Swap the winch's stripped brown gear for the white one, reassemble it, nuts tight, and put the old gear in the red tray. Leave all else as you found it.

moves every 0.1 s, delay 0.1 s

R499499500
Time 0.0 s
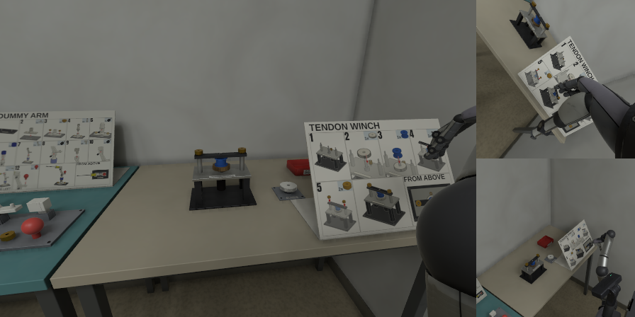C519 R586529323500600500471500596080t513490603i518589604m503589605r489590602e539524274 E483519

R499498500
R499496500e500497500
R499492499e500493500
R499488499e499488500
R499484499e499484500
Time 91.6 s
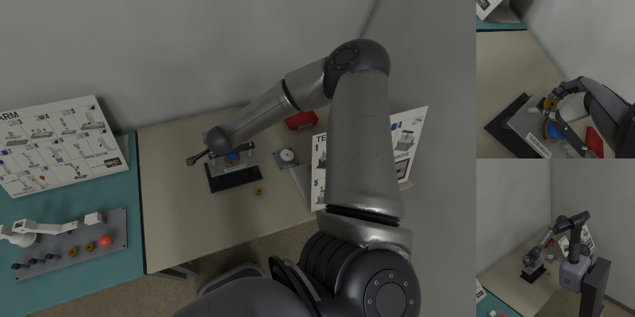C557 R477643347500600500465500593017t513525604i520554605m505555605r491536547e542549318 E476557

R500499501499503500500t500510497i499496499m500495498
R500498501497510499500t500501500i500499500m500499500e496501501
R500498501497528499500t500499500i500502500m500501500
R500499501498547499500t500498500i500503500m500503500
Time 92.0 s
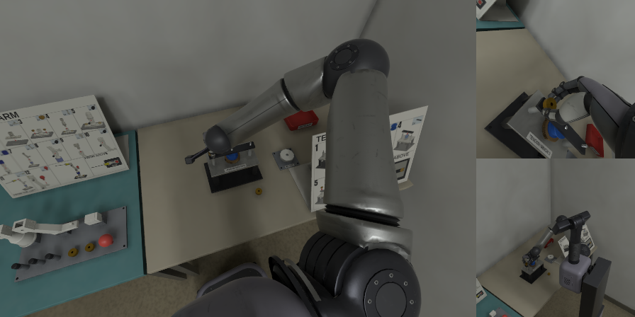C557 R477643347500600498470502595019t513523605i520554605m505555605r491536547e542549318 E476557

R499499500499561498500t500497500i500504500m500504500
R498499499500567498500t500492499i500508500m500508500r500499502
R498499498501569497500t500492499r500499504
R499499497501570497500t500493499r500499504
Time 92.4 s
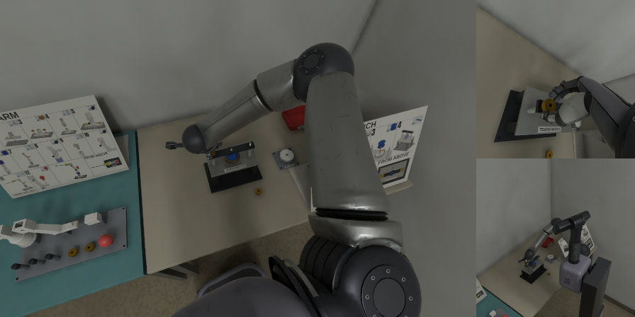C557 R477643347500600496524504597028t512518605i520559605m505560605r491535548e530551319 E476557

R499499497500570497500t500498500r501499505
R499499497500570497500r501499504
R499499497500570498500r500500504
R499500498500570497500t500501500r500500502
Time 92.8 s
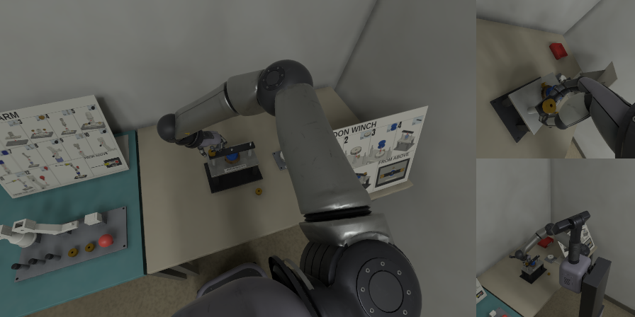C557 R477643347500600497590501543038t513513604i520564605m505564605r492534554e518558319 E476557

R499500498500570498500
R499500498500569498500
R500499498500569498500
R500499499500570497500
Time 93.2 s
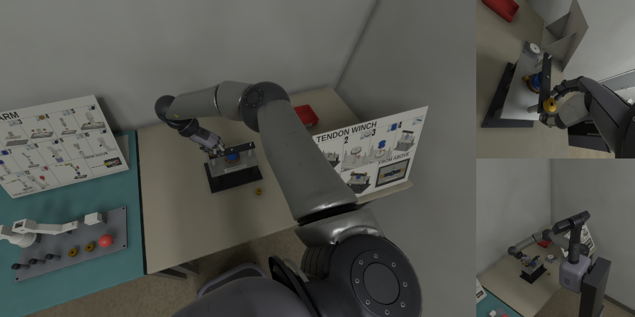C557 R477643347500600497594499467038t513514604i520564605m505564605r492534555e511568318 E476557

R500499499500570497500
R500499499500570498500
R500499499500570498500
R501499500500570498500
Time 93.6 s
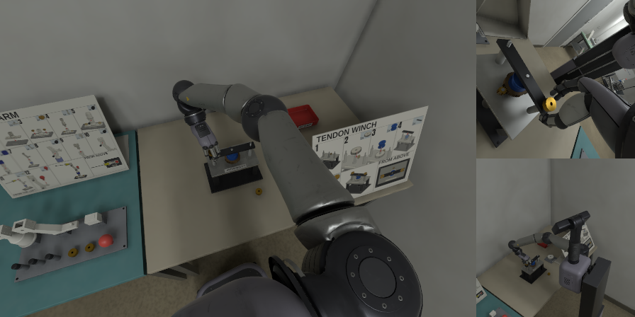C557 R477643347500600497543497410038t513514604i520564605m505564605r492534555e512575319 E476557

R501499499500570498500
R500499499500568498500
R500498498501556499500
R499498498503541500500
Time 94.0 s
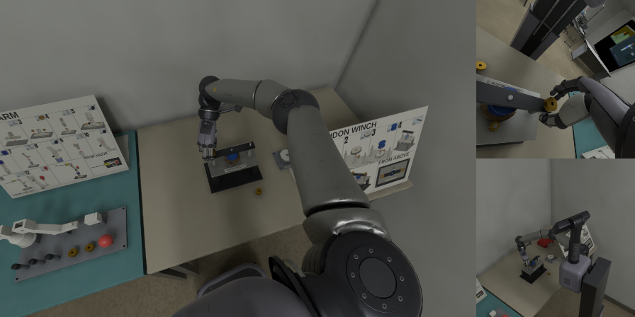C557 R477644347501600497477498403038t513514604i520564605m505564605r492534555e526574322 E476557

R499499497503523501500
R499499498
hold
R499499499500501500500
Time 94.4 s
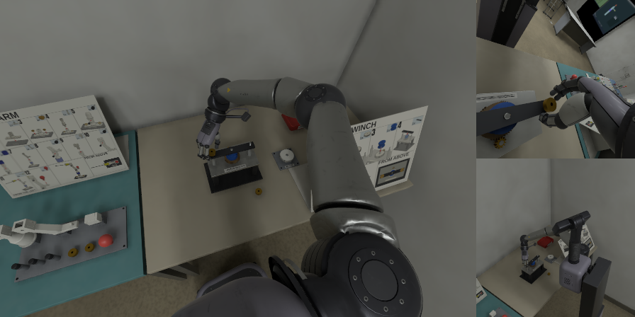C557 R477643347500600500444500417038t513514604i520564605m505564605r492534555e537571322 E476557

hold
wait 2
R500499499500498500500t500508500i500492500m500492500
R500499499500496500500t500512500i500489500m500489500
R500499499500495500500t500511500i499489500m500489500
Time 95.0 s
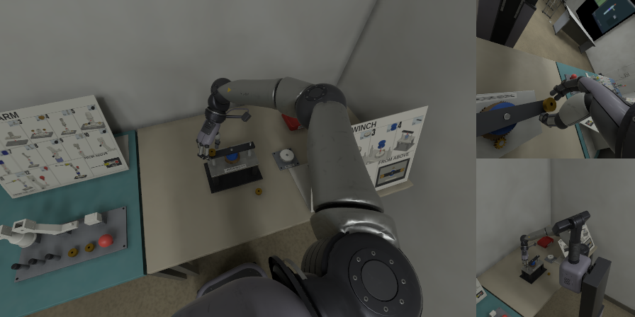C557 R477643347500600499444499417035t513515604i520563605m505563605r492534555e537571322 E476557

R499499499501494500500t500502500i499499500m500499500
R499500499501494500500t501506498i499498499m500498498r500500499
R499500499500489500500t501514495i499495498m500494497r500500497
R499500499500473499500t501515495i499493498
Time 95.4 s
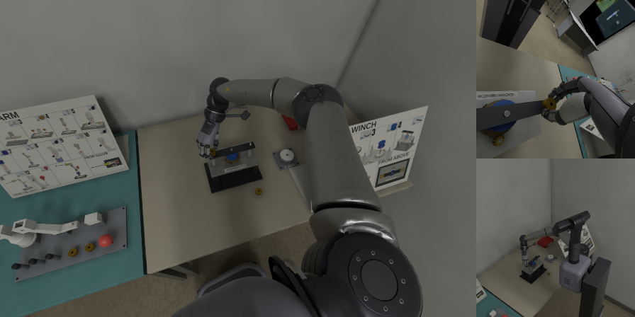C557 R477643347500600500449500414021t513522604i520556605m505556605r492534555e536572322 E476557

R499499499500454499500t500510497i499495498m500495498
R499499498501440500500t500510497i499493498m499493498r500500498
R499499498500433500500t500513496i499492498m499492497r500500498
R499499498500431500500t500515495i499491498m500491497r500500498
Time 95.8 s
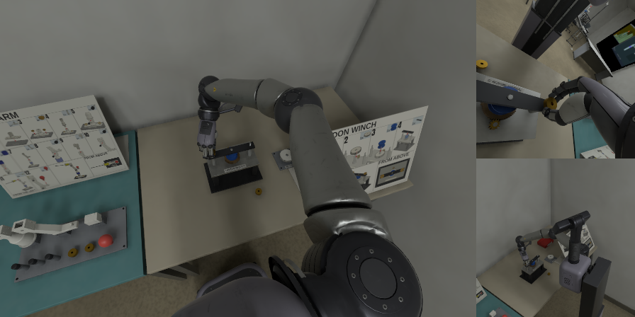C557 R477643347500600500487500401018t514525604i520555605m505556604r492534552e525574322 E476557

R499499499500431499500t500518494r500500498
R499499499500430499500r500500498
R500499499500430499500r500501498
R500499499500430499500t499517494i499491497r500501498
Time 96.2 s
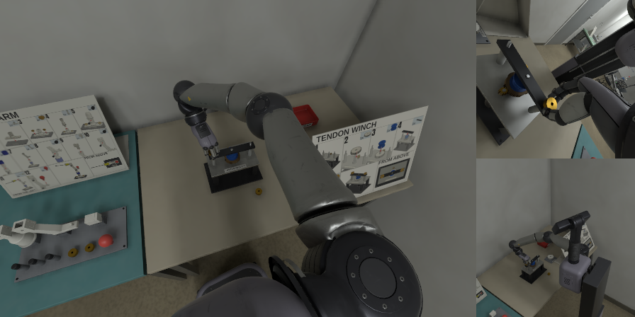C557 R477643347499600500559500419017t514524604i520554605m506555604r492534550e513574319 E476557

R500499499501430499500
R500499499501430500500
R500499499500430500500i499492498m499491497r500501499
R500499499500431500500
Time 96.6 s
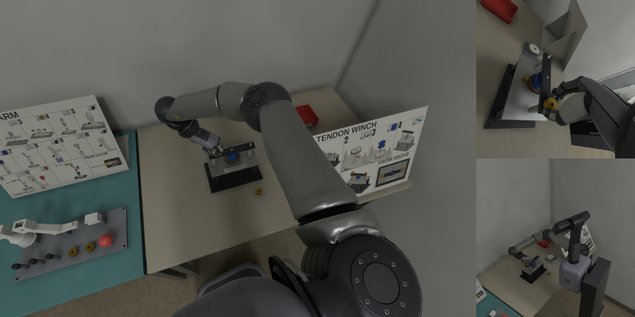C557 R477643347500600501599500484017t513524604i520554605m506555604r492535548e512567319 E476557

R500499499500431499500
R500499498500431500500
R500499498500431500500
R500499498500431500500
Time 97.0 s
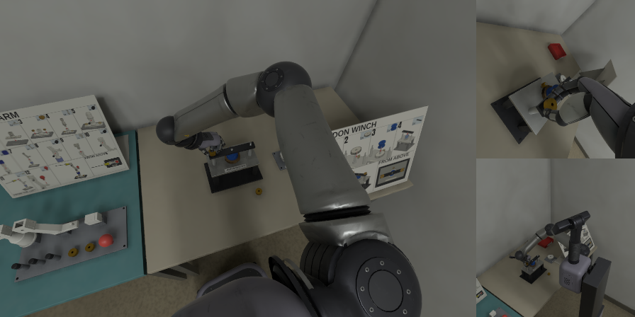C557 R477643347500600500582500558017t512524604i520553605m505555605r492536547e519558319 E476557

R500499499500431500500
R500499499500431500500
R501499499500434500500
R501495499500449500500
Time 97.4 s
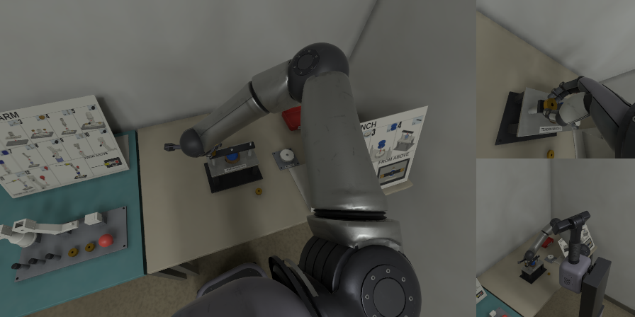C557 R477643347500600500518500598017t512524604i520553605m505555605r492536547e531551319 E476557

R501490499501466500500
R500486499501480500500
R499484500500488500500
R499488500500493500500
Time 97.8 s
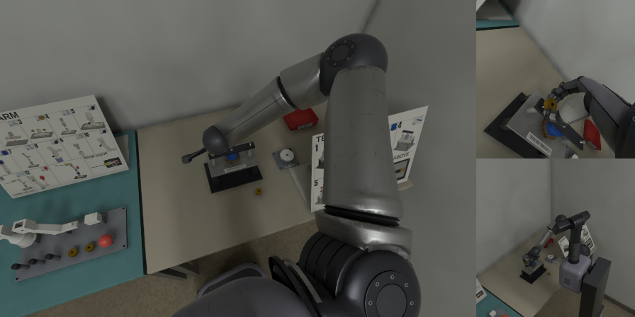C557 R477641347500600500471500596017t512524603i520553605m505555605r492536547e540547317 E476557

hold
Rt502518494
hold
hold
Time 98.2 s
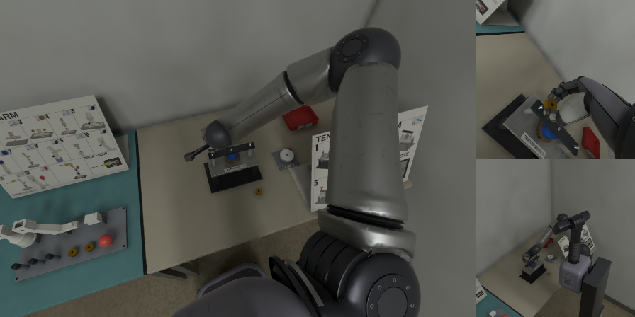C557 R477638347500600500465500594017t511524603i520553605m505555605r492536547e542545316 E476557

R503499489e507502500
R506500478500501500500
R511507462
R515515451500502500500
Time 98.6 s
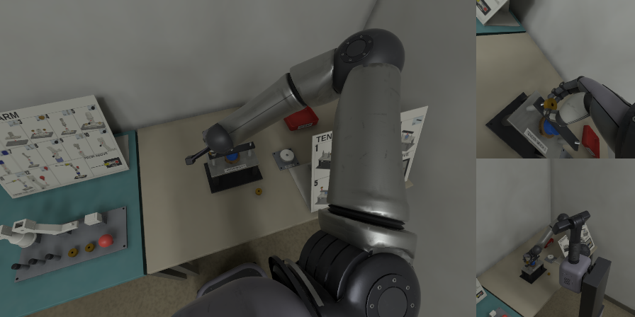C557 R478639343500600500465500594017t512524603i520553605m505555605r492536547e543545316 E476557

R516528446500503500500
R516539447e495532511
R513550452500503500500e489544515
R510557460499503500500
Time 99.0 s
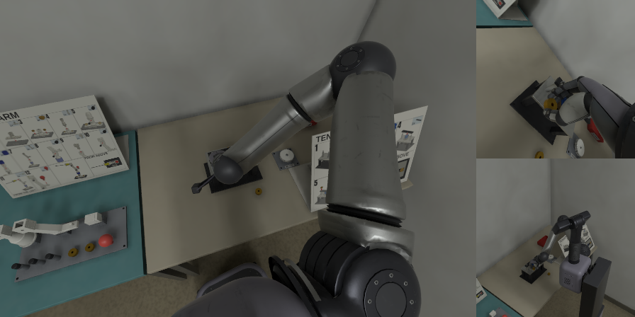C557 R483648327500600500468500595017t512524603i520553605m505555605r492536547e544550318 E476557

R506563472t503517494
R503566484500503500500
R501562493
R500555496e484548500
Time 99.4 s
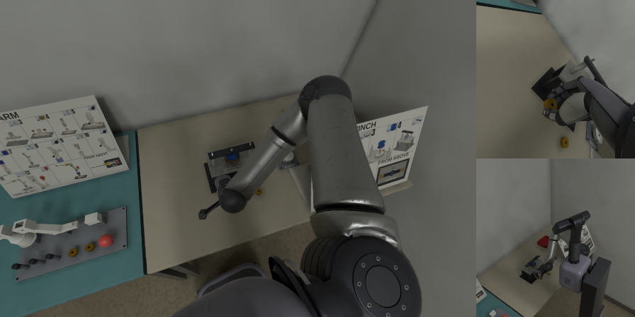C557 R485666319500600500470500595017t512525603i520553605m505555605r492536547e538567322 E476557

R500542498
R500529498
R499516499
hold
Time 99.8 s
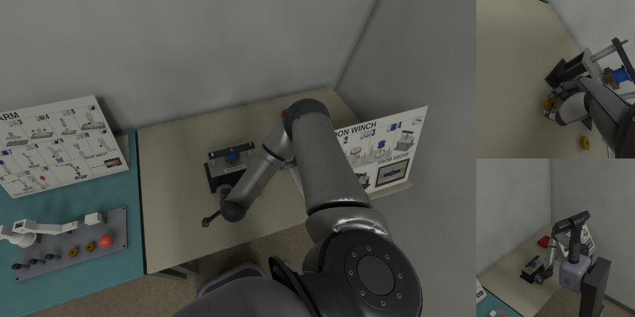C557 R486682318500600500471500596017t513525603i520553605m505555605r492536547e533580322 E476557

hold
hold
hold
R500500500500502500500t501509498i499496499m500495498
R500500500500504500500t499500500i500499500m500499500
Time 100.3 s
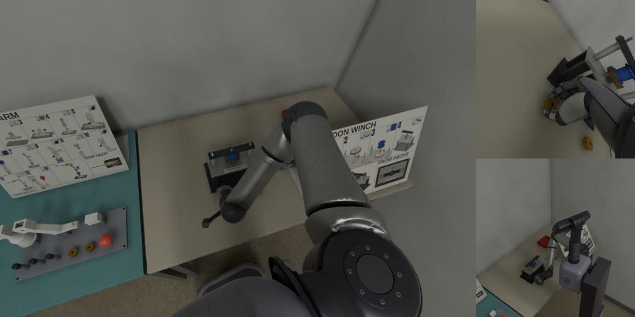C557 R485683318500600500471500596017t513525603i520553605m505555605r492536547e533581322 E476557

R500500500500505500500t500499500i500502500m500502500
R499499499500505500500t500498500i500503500m500503500
R499490499500502500500t500497500i500504500m500504500
R500479499500498500500t500492500i500509500m500508500r500499502
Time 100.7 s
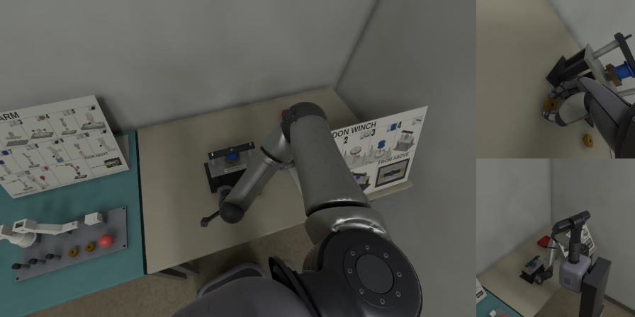C557 R486683318500600500476500597022t512522604i520556605m505557605r492536547e532582322 E476557

R503463501500496500500r500499504
R506451502500495500500r500498505
R509440505r500499505e531450497
R512435509r500499504
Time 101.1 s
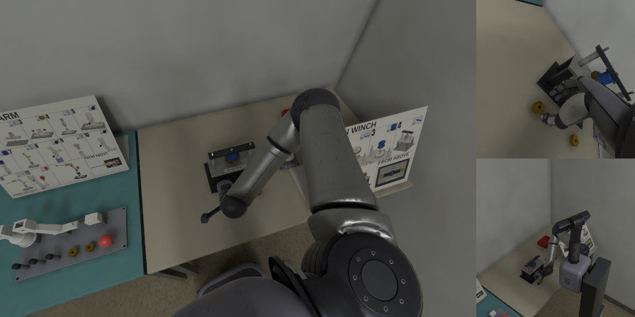C557 R487671319500600500473500596037t512515604i520564605m505565605r492534551e536574322 E476557

R513436520500499500500t500499501r500500503
R512441531r500500502
R511446542500499500500
R509451549e531460477
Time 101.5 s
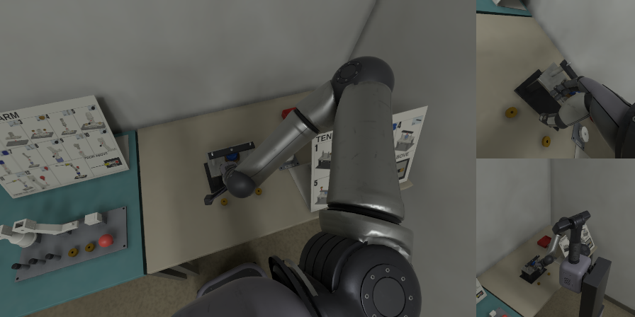C557 R491652326500600500471500596038t512514605i520564605m505565605r492534555e548556319 E476557

R507460557e520470482
R503473560e507480489
R501494553e495496500
R499513540e489510508
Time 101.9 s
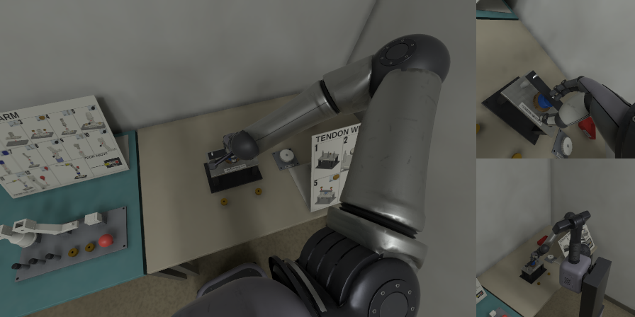C557 R493640344499600500471500596038t512514605i520564605m505565605r492534555e555545313 E476557

R499523524e490518511
R499523511
R499515503
hold
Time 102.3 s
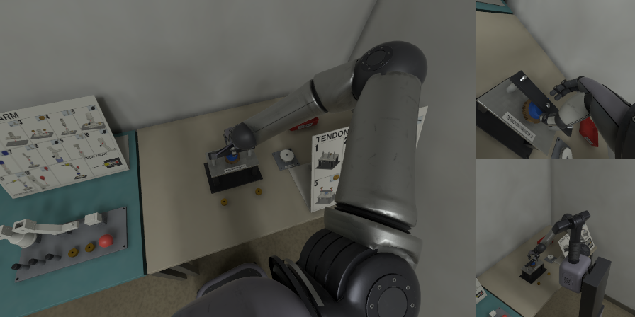C557 R493646352500600500471500596038t512514605i520564605m505565605r492534555e552549315 E476557

R499502499
hold
hold
R500499499500499500500
hold
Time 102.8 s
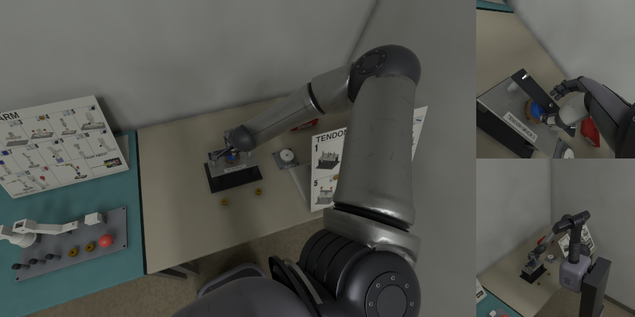C557 R493648352500600500471500596038t512514605i520564605m505565605r492534555e552550316 E476557

hold
R499499499
Rt500506500i499495500m500495500
hold
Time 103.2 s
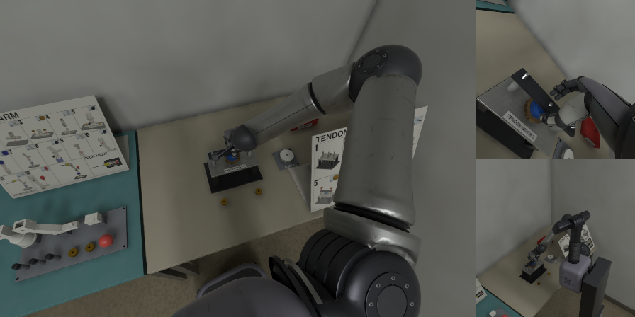C557 R493647352500600500470500595038t512514605i520564605m505565605r492534555e552550316 E476557

Rt500506500
Rt500505500i500496500m500495500
Rt500505500i500496500m500495500
Rt500505500i500496500
